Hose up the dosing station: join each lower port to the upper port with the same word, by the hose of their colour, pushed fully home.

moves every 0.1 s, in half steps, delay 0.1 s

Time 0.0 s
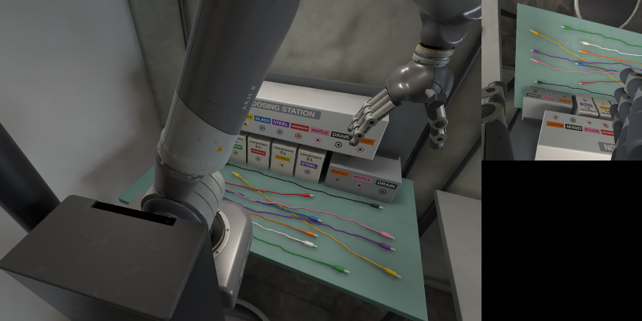C541 R591589372500600500403500525152t500408676i530590678m500590678r470590678e511495320

hold
B497500494
B491500480
B483501463
R501498492 B476501448
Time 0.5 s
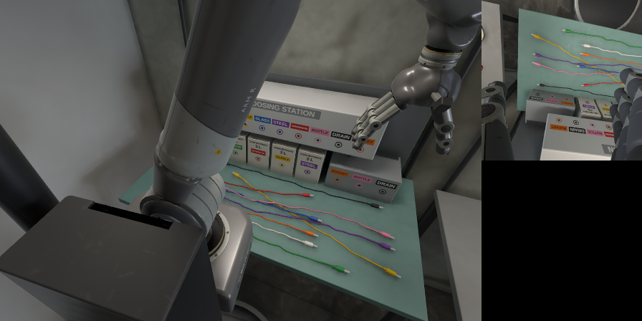C541 R594589362500600499405500531152t500408676i530590678m500590678r470590678e511495314

B473501442
R499500497 B473501443
B477501450
B483501463
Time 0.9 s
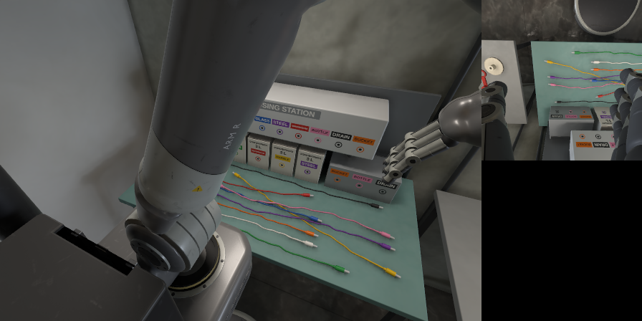C541 R597589328500600500411500546152t500408676i530590678m500590678r470590678e507495296

B492500482
hold
R501500509
hold
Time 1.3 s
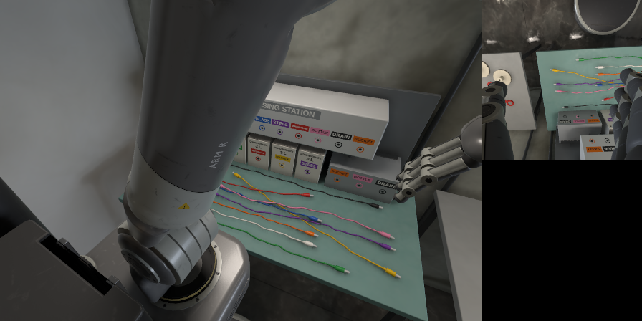C541 R598589323500600500413500549152t500408676i530590678m500590678r470590678e507495293

hold
hold
hold
hold
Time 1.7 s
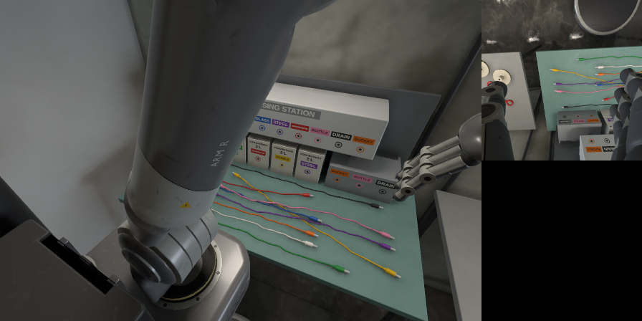C541 R597589323500600500413500549152t500408676i530590678m500590678r470590678e507495293

Ri500504499r500504499
Ri500514494r500514494
Ri500522488r500522488
Ri500520488r500520488
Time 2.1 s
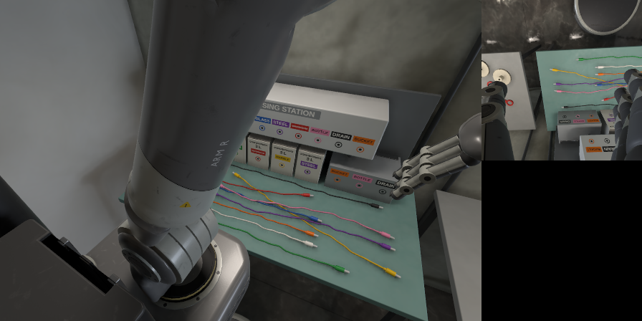C541 R597589323500600500413500549152t500408676i530602673m500590678r470602673e507495293

Ri500516489r500516489
Ri500515489r500515489
Ri500511491r500511491
hold
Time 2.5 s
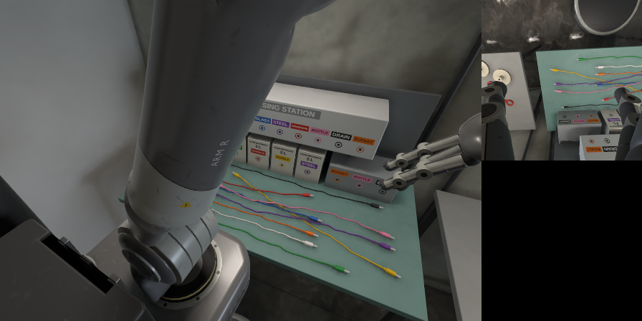C541 R597589323500600500413500549152t500407676i530620661m500590678r470620661e507495293

hold
Re503502493
Re507506479
Re510508472
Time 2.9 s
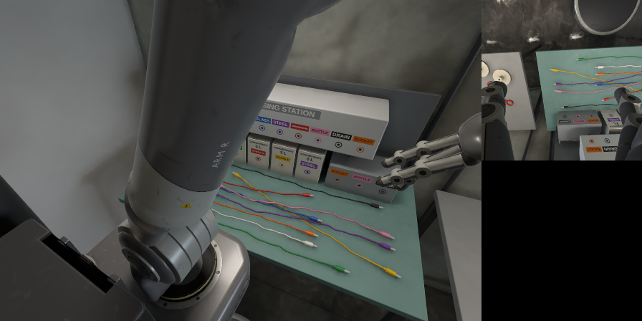C541 R597589323500600500413500549152t500407676i530625657m500590678r470625657e507495291

Re511508468
Re512510466
Re513514464
Re514516460
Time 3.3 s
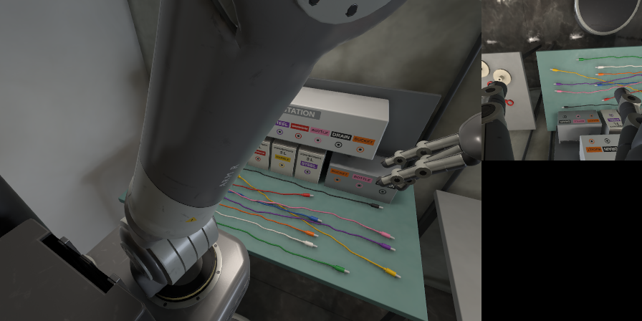C541 R597589323500600500413500549152t500407676i530625657m500590678r470625657e510498283

Re517518459
Re517520459
Re519522460
Re521524459
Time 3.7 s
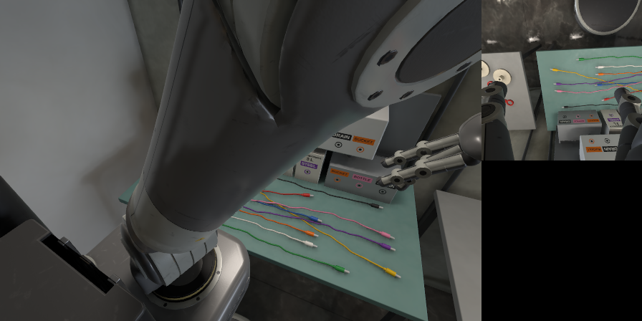C541 R597588323500600500413500549152t500407676i530625657m500590678r470625657e513502274

Re522528457
Re524530458
Re525532461
Re527536461
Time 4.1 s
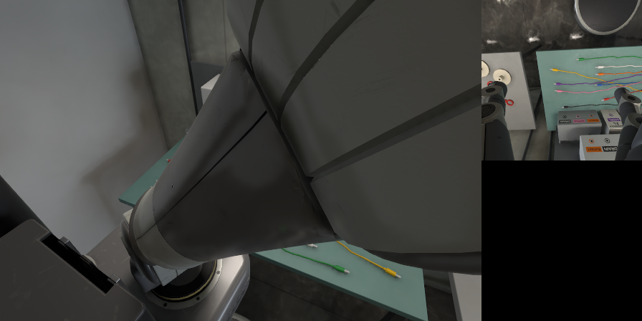C541 R598588323500600500413500549152t500407676i530625657m500590678r470625657e518509265

Re526538463
Re527538466
Re529540467
Re528542470
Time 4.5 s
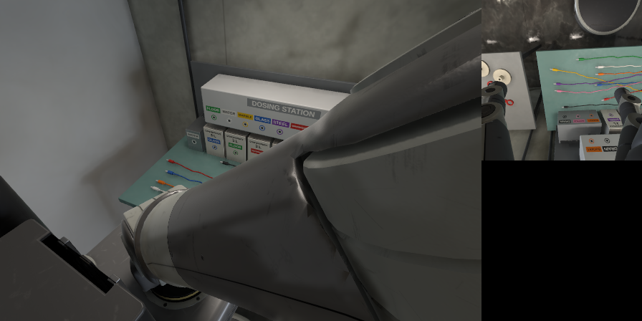C541 R598588323500600500413500549152t500407676i530625657m500590678r470625657e522515259

Re529544473
Re530544476
Re528544479
Re527546481
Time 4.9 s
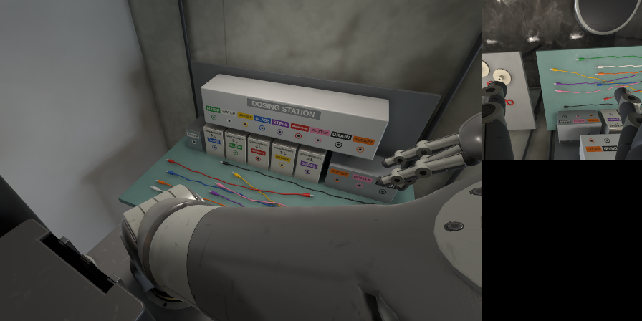C541 R598588323500600500413500549152t500407676i530625657m500590678r470625657e530527251

Re528546484
R497502501t500502500m500498500e527544487
R484500513503500499500t500511500m500489500e516534487
R467498527505498498500t500512500m500488500e504520486
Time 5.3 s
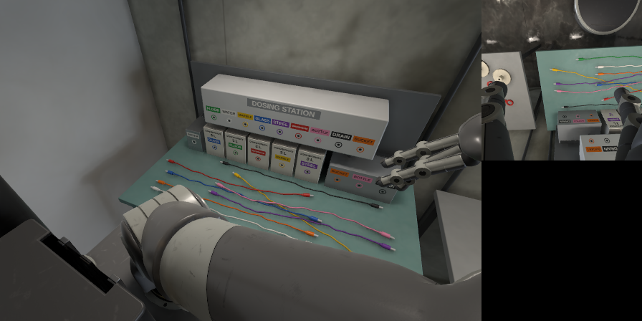C541 R596588324501600501413500549152t500411676i530625657m500586679r470625657e535536247

R446496542509498495500t500511499m500489499e499518482
R429494557511498494500t500508499m500490499e500524480
R419494564514496493500t500507500m500489500e510538482
R416494567516496494500t500506500m500488500e520546489
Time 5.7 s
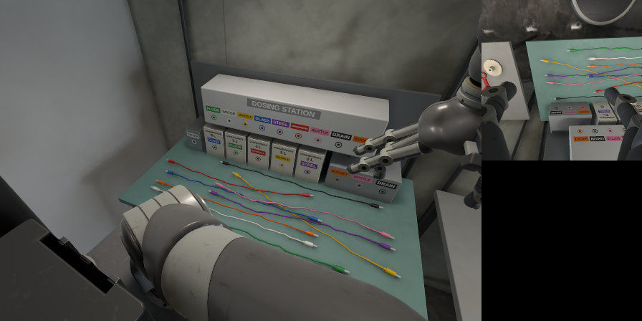C541 R582587336506599509412501547125t500423676i530625657m500571678r470625657e536542244

R415494569518496494500t500507500m500488500e521540496
R415496569518496494500t500507500m500488500e524534506
R413496568515496495500t500508500m500488500e527528513
R412494570515496495500t500508499m500488500e532526522
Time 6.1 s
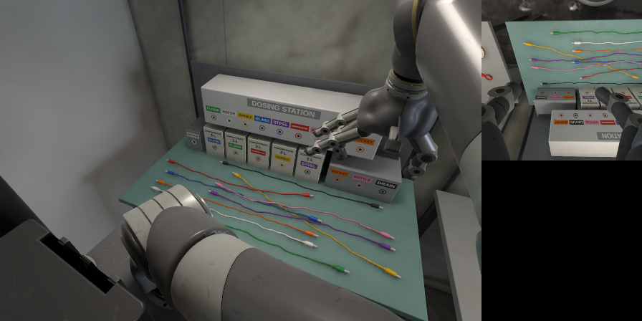C541 R564586351512597520411501545103t500431676i530625657m500557678r470625657e541549244

R414494570518496494500t500509499m500488497e535524530
R415494569518496494500t500509500m500488492e535518536
R415494569515496495500t500509500m500488487e537510546
R414494570515496495500t500510500m500488485e540506556
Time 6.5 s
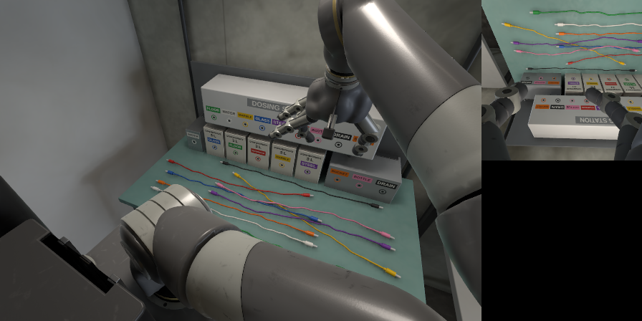C541 R545585367516594531410501544077t500440676i530625657m500540670r470625657e548552253

R414494570518496494500t500510500m500489490
R413496568518496494500t500510498m500490495e524482562
R413494568515494495500t500512491m500491499
R414494570515494495500t500512486m500494499
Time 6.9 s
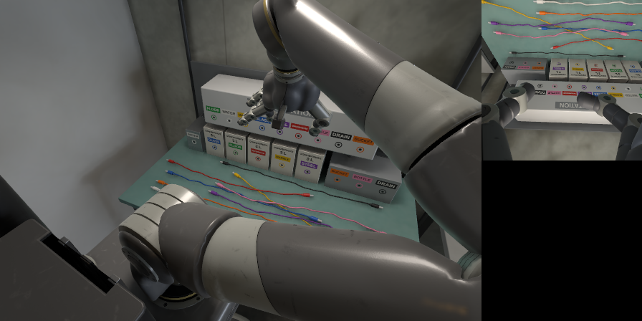C541 R526583382520588542409501542052t500453674i530625657m500528661r470625657e554547267

R418496568518496494500t500512484m500494499
R423496561517496496500t500511489m500495500e510474580
R439494548512496496500t500509494m500496500e508478570
R457496536510496498500t500507498
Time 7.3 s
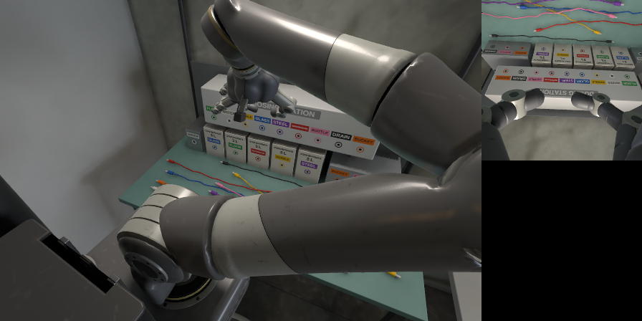C541 R510582396523582552408501540031t500467657i530625657m500522660r470625657e557540284

R476498520t500505501
Rt500506501
R500500500t500503500m500498499
Rt500505498i500496504m500492496r500496504
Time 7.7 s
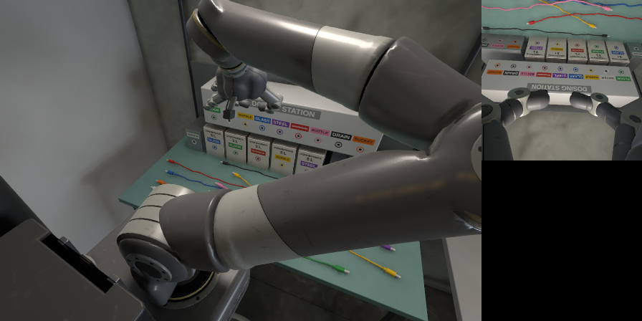C541 R507582398523581554408500539024t500473658i530625657m500520660r470625657e557539288

Rt500504500i500500501m500500501r500500501
R500504500t500504499i500497502m500495498r500497502
R500510500t500502501i500501499m500504502r500501499e500512500
R500520500i500503497r500503497e498522499
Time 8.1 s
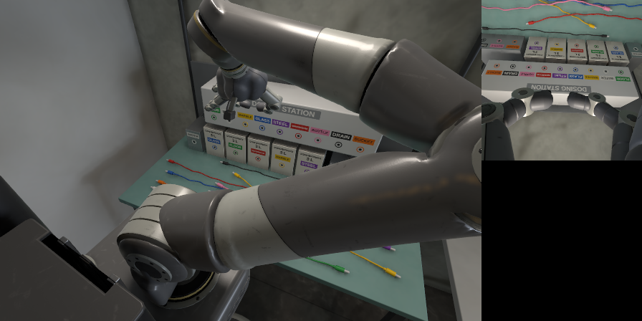C541 R507583398523581554408500539017t500477657i530621660m500517659r470621660e557539288

R500528500i500503497r500503497e498530499
R500536500i500505496r500505496e500536500
R500546500e502540501
R500550500e502540501
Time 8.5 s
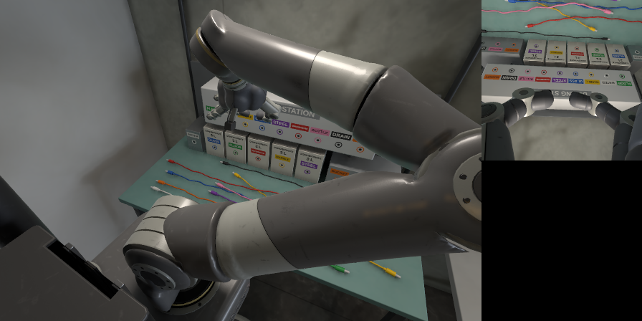C541 R507592398523581554408500539020t500477658i530622659m500520660r470622659e557548288

R500540500e500538500
R500538500e500538500
R500536500i500502498r500502498e500538500
R500536500e500538500
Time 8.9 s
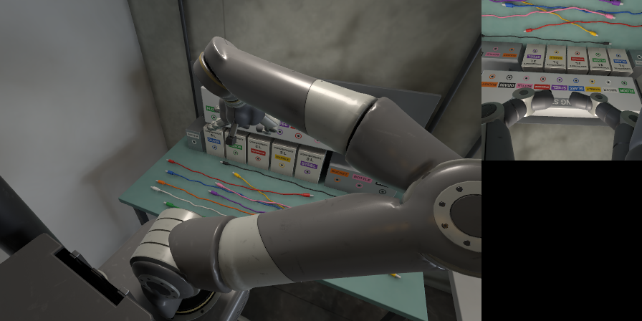C541 R507601398523581554408500539020t500477658i530624658m500520660r470624658e557556288

R498536499e500538500
R498540499e500538500
R500538500e500538500
R500536500e500538500
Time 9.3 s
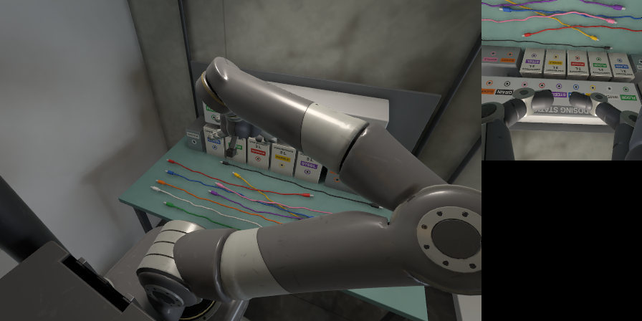C541 R507609398523581554408500539020t500477658i530623659m500520660r470623659e557565288

R500536500e500538500
R500536500e500538500
R500540500e500538500
R500540500e500538500
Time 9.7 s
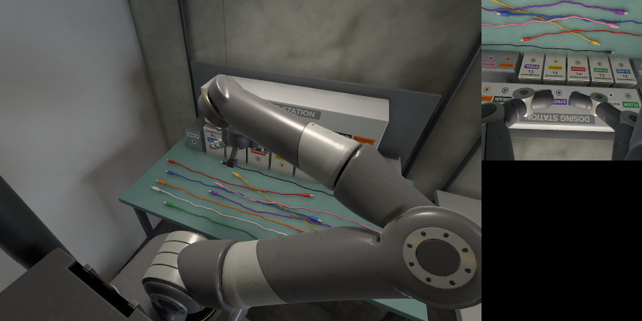C541 R507618398523581554408500539020t500477658i530623659m500520660r470623659e557573288

R500536500e500538500
R500534500e500538500
R500538500e500538500
R500540500e500538500
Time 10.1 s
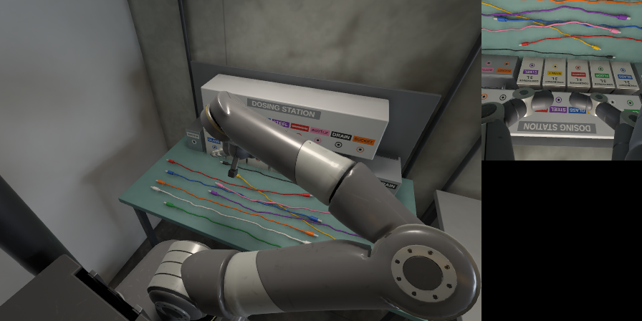C541 R507625398523581554408500539020t500477658i530623659m500520660r470623659e557580288

R500536500e500538500
R500536500e500538500
R500536500e500538500
R500538500e500538500
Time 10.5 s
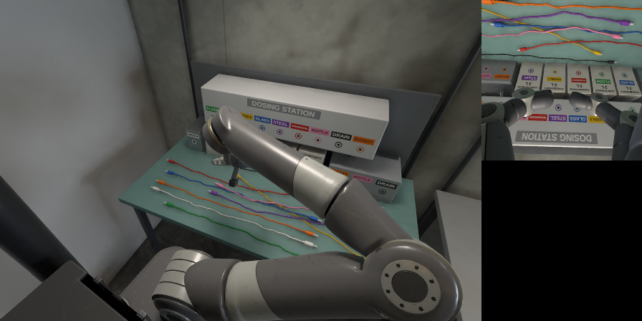C541 R507635398523581554408500539020t500477658i530623659m500520660r470623659e557591288

R500538500e500538500
R500538500e500538500
R500536500e498536499
R500528500e498536499
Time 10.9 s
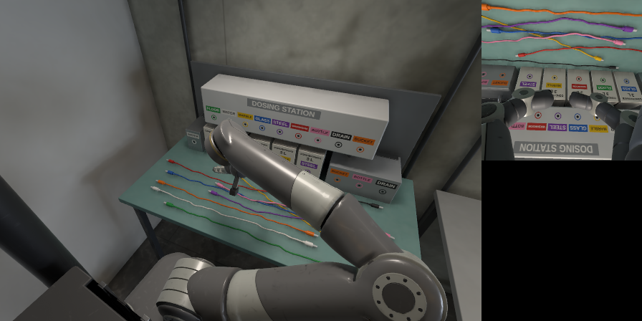C541 R507642398523581554408500539020t500477658i530623659m500520660r470623659e557597288

R500518500e498528499
R500510500e498514499
R500504500e500504500
hold
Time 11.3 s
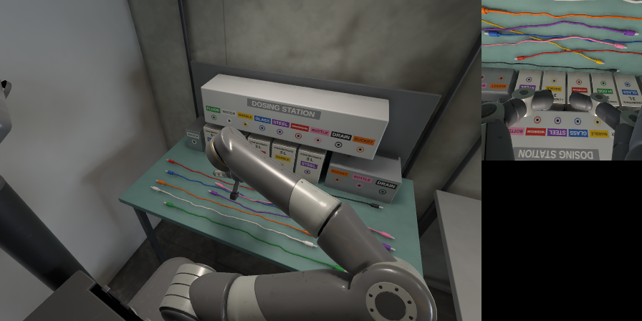C541 R507645398522581554408500539020t500477658i530623659m500520660r470623659e557603288

hold
R520508504
R542516509499498502500
R564522514498496506500
R579528518496496505500
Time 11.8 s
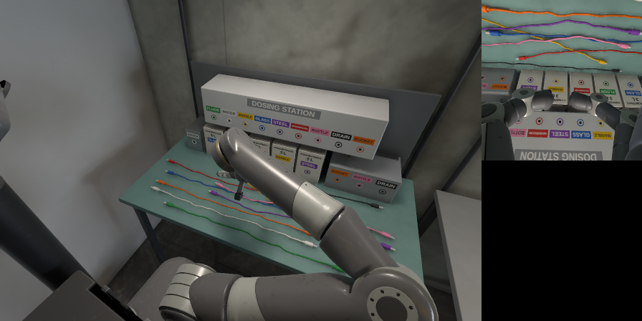C541 R513648400521582554407499538020t500477658i530623659m500520660r470623659e558608284

R589532520496496505500e515546474
R594532520496494505500e516550478
R596532520496496505500
R594532520496496505500
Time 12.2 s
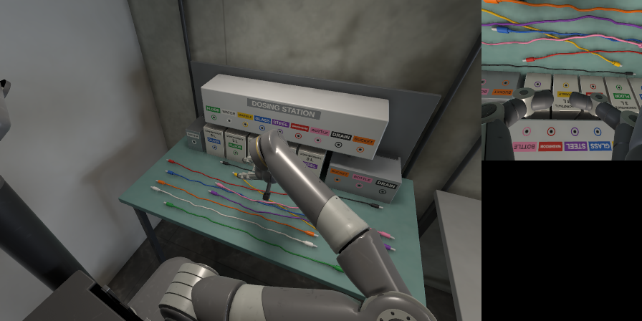C541 R531654403516584552406496534020t500477658i530623659m500520660r470623659e561615280

R594532520497496503500
R596532520497496503500e510530502
R593532521496496505500e512532512
R593532521496496505500e512528514
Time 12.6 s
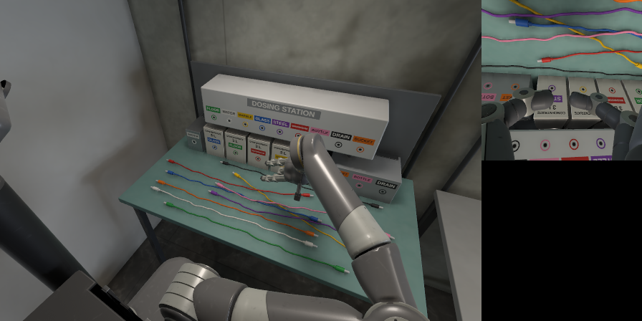C541 R554662408510587549405493530020t500477658i530623659m500520660r470623659e563624280

R593532521497496503500
R595534522497496503500
R595534522496496505500
R593534521497496503500e511524535
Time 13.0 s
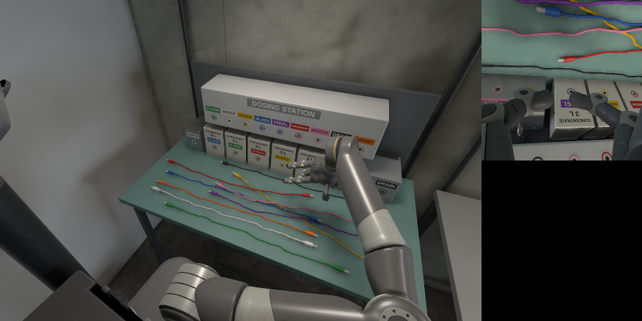C541 R576670413504589546404490527020t500477658i530623659m500520660r470623659e566628285

R591534521497496503500
R593536521497496503500
R592536523497496503500
R590538522497496503500e507516561
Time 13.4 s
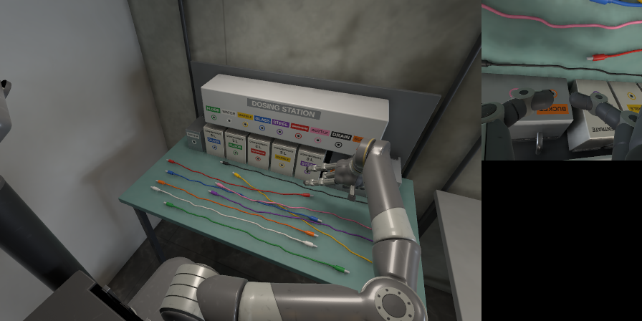C541 R596677417499590544404487523020t500477658i530623659m500520660r470623659e568632296

R590540522497496503500e506520570
R586544523495496502500e502524574
R570552525496498500500
R551558523498498499500
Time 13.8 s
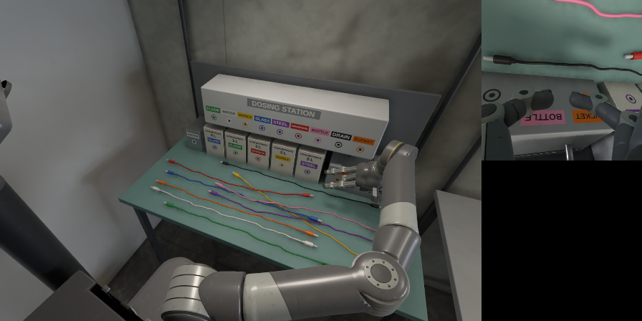C541 R616687422494591540403484520020t500477658i530623659m500520660r470623659e569637312

R531550519
R514538512
R504520506
R499506502
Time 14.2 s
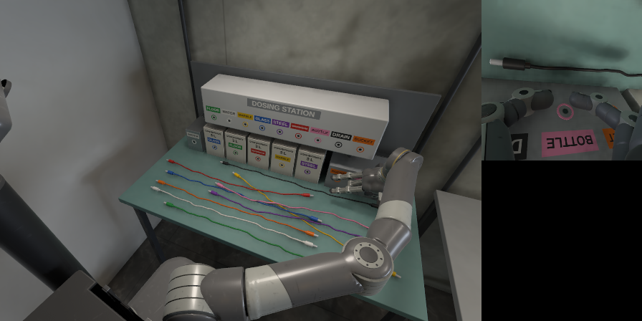C541 R622697425493591540403485519020t500477658i530623659m500520660r470623659e568641318

hold
hold
R498516504492500503500
R495536507485498505500
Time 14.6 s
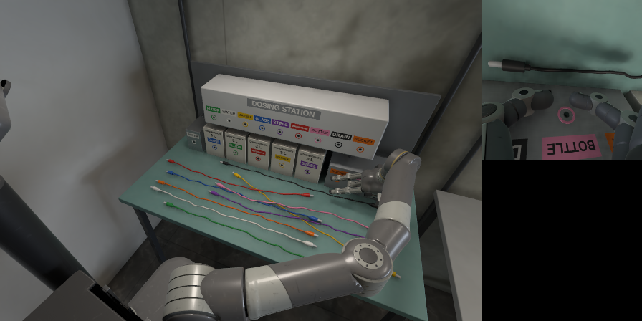C541 R622698425494592539403485520020t500477658i530623659m500520660r470623659e568641320

R494544510488498504500
R497538503491498501500
R497524492489498500500
R494512489486498503500
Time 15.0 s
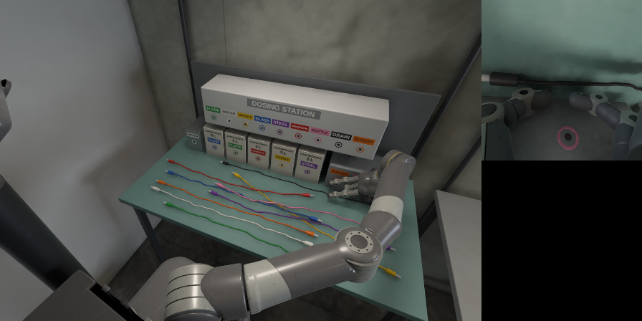C541 R621707426491595531403484519020t500477658i530623659m500520660r470623659e567642327

R491504481481498503500
R489502474479496504500e488490528
R483502463483498504500e500494494
R479502452488500502500t500499501
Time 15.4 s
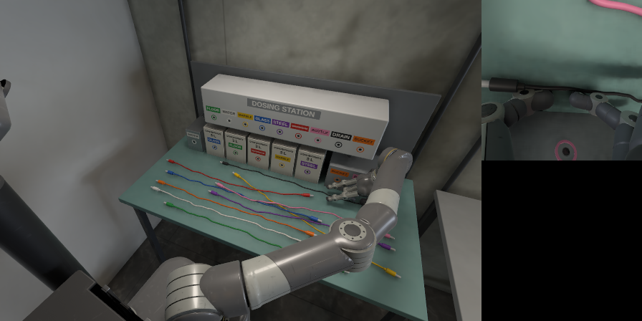C541 R618707421488598518403484519019t500478657i530623659m500520660r470623659e565639330

R479500441493500501500
R476500442497498503500
R476500444497498503500
R477498447497500503500t500499501e508494440
